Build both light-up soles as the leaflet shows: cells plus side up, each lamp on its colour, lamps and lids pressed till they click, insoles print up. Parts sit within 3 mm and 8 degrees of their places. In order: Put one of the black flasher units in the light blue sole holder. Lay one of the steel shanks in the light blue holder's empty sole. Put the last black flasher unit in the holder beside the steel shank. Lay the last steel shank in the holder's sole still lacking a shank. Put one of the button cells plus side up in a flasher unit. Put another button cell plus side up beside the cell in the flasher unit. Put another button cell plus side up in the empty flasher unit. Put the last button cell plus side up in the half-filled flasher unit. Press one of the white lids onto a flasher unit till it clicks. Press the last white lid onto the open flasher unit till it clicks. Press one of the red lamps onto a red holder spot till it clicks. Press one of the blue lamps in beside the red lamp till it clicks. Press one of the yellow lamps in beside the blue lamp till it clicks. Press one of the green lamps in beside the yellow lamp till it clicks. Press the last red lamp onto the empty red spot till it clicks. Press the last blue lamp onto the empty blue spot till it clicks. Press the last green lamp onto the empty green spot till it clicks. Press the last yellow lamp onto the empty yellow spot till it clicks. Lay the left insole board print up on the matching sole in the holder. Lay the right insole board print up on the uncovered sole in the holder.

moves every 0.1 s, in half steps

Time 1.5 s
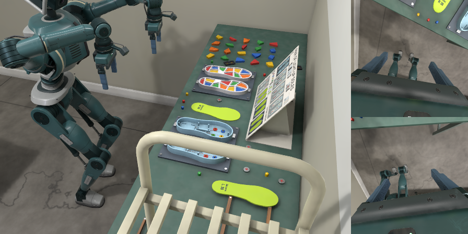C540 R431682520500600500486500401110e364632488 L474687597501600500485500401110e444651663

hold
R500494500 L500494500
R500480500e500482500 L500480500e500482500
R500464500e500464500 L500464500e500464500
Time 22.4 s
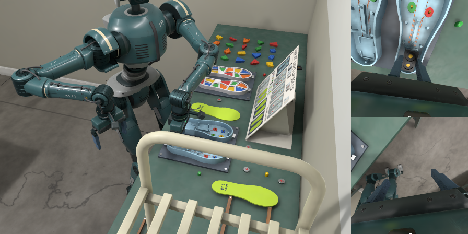C540 R435723477500600500427500431110e361666496 L500739491501600500467500405033e532678559

hold
hold
L500500500
L496508501
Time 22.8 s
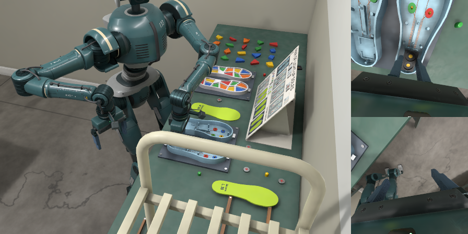C540 R435723477500600500427500431110e361666496 L500739491501600500467500405033e532678559

L489524502499500502500
L488536504
L493536502
L497530501
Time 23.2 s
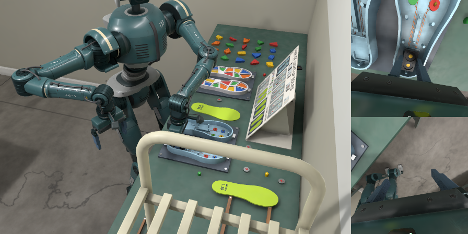C540 R435723477500600500427500431110e361666496 L498746492500600499467499405033e531682559

L500522500
L500514500
hold
hold
L500500500
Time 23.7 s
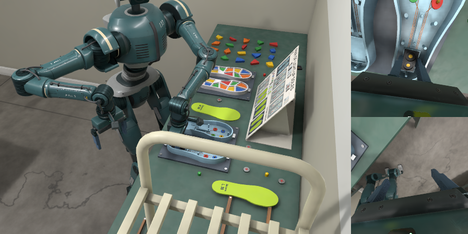C540 R435723477500600500427500431110e361666496 L498748492499600500467499405033e530683559

hold
hold
hold
L500500500500500500510
L500500500500500500508
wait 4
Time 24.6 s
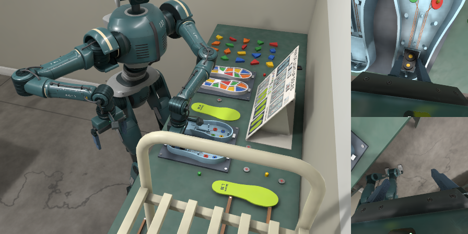C540 R435723477500600500427500431110e361666496 L498748492500600499467499405033e530683559

hold
hold
L500490500
L500464500
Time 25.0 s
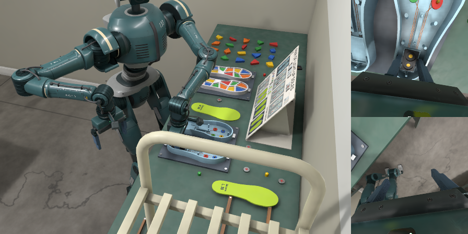C540 R435723477500600500427500431110e361666496 L498747492500600499467499405041e530683559

L510444512500504500500
L532444540500512500500
L556460567500518500489
L568480582500520500500e600486564
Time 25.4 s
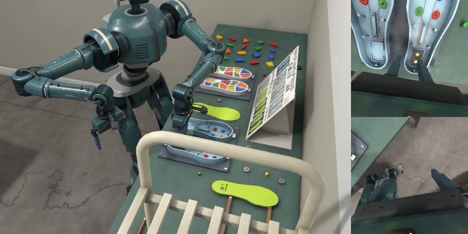C540 R435723477500600500427500431110e361666496 L504737499500600499460499408041e542679565

L570496587502520501500
L571504590502520501500
L571504590502522501500
L573504591502522501500
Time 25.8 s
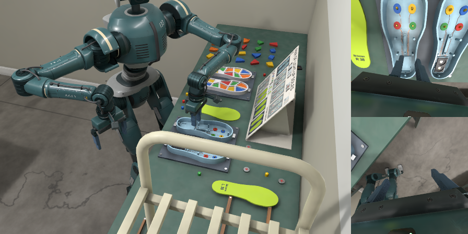C540 R435723477500600500427500431110e361666496 L519736518500600498447499415030e560678581

L571504590502522501500e564492594
L573504591502522501500e556488597
L572502588502520501500
L572502588503520499500
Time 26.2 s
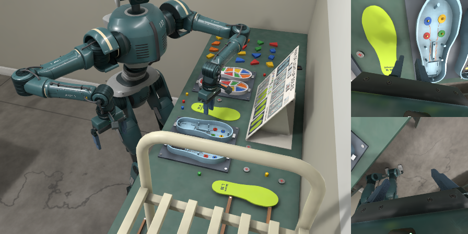C540 R435723477500600500427500431110e361666496 L534736537500600499435499424030e572676602

L570502589503520499500
L571502590502520501500
L572502588502522501500
L572502588500522500500e506482611
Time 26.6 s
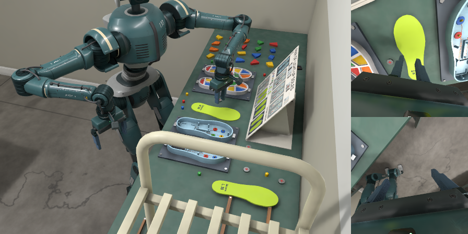C540 R435723477500600500427500431110e361666496 L549737556500600499424499435030e577675626

L570502587500520500500
L570502589502520501500
L572502588502520501500
L572502588500522500500
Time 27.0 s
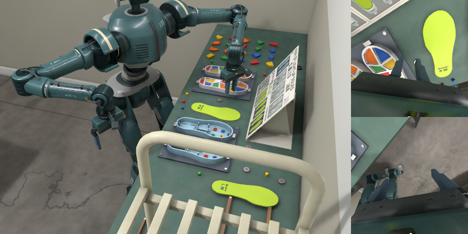C540 R435723477500600500427500431110e361666496 L564737575499600499415499447030e575672649

L572502588501522498500
L573502586501522498500
L575502585500520500500
L578502584502520501500
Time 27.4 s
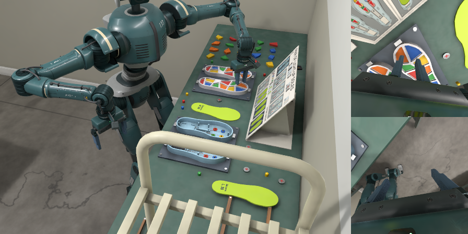C540 R435723477500600500427500431110e361666496 L579738593500600499408499461030e568670667

L579502580502522501500
L583502575501522498500
L586502574501522498500
L589502571500522500500
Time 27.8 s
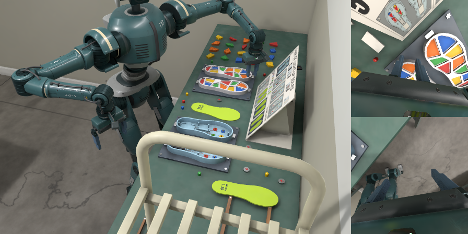C540 R435723477500600500427500431110e361666496 L596738610500600500403500476030e562668675

L594502564500522500500
L596502558500520500500
L600502554501520498500
L604502549501522498500
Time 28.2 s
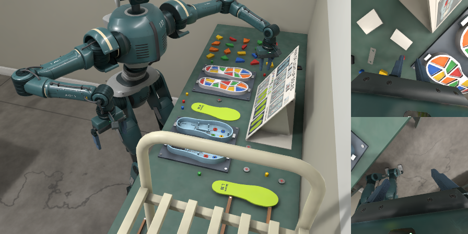C540 R435723477500600500427500431110e361666496 L617739623500600499400500491030e563669674

Re500502500 L603500544501522498500e531504452
L602502542501522498500e535504440
L597508538501520498500
L578528531501518498500
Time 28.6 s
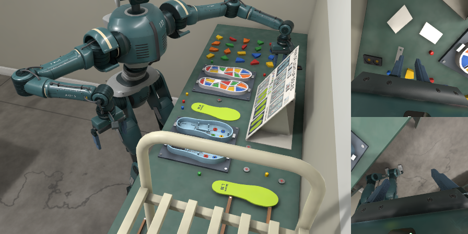C540 R435723477500600500427500431110e361666496 L638739632500600499400500506030e570671662

L556538521501516498500
L529526508
hold
hold
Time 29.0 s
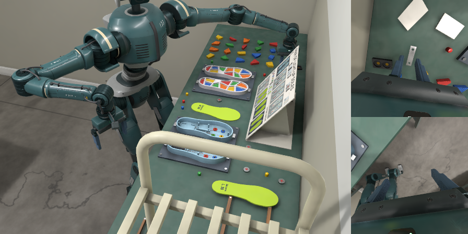C540 R435723477500600500427500431110e361666496 L645745635500600499401500513030e574674652

hold
L497518503
L493534508
L493538508
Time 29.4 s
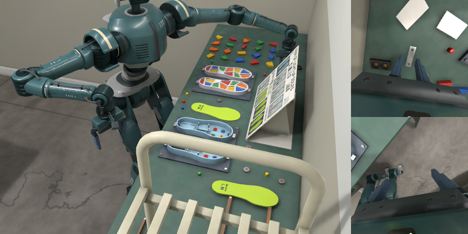C540 R435723477500600500427500431110e361666496 L645748636500600500401500513030e573675653

L497530503
L498518499
hold
hold
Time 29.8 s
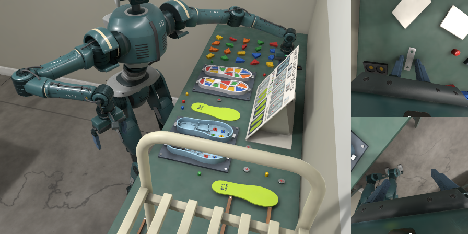C540 R435723477500600500427500431110e361666496 L644752636501600499401501513030e573677652

L500500500502500501481
hold
hold
hold
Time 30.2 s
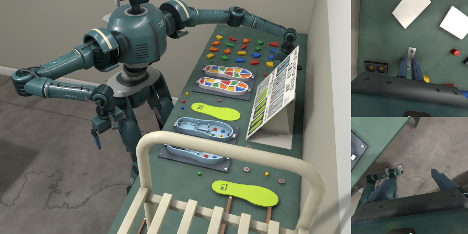C540 R435723477500600500427500431110e361666496 L644752636500600500401500513011e573677652

hold
hold
L500500500500500500519
hold
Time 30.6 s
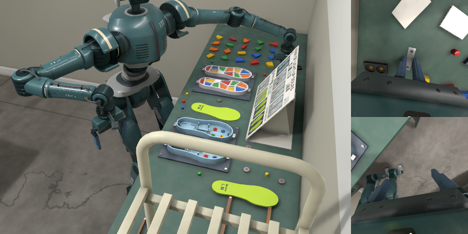C540 R435723477500600500427500431110e361666496 L644752636500600500401500513020e573677652

hold
hold
hold
L500502500
L500504500498498499481
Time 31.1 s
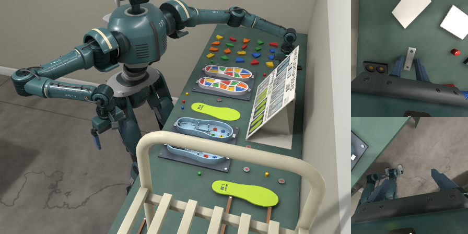C540 R435723477500600500427500431110e361666496 L644752636500600500401500513030e573677652

hold
hold
L500500500
hold
hold
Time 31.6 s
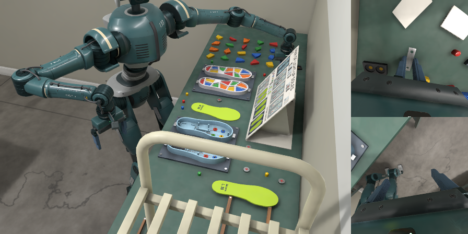C540 R435723477500600500427500431110e361666496 L644753636500600499401501512017e573677652

hold
hold
L492468497500494500500
L479438492500488500500
L452434485500482500500
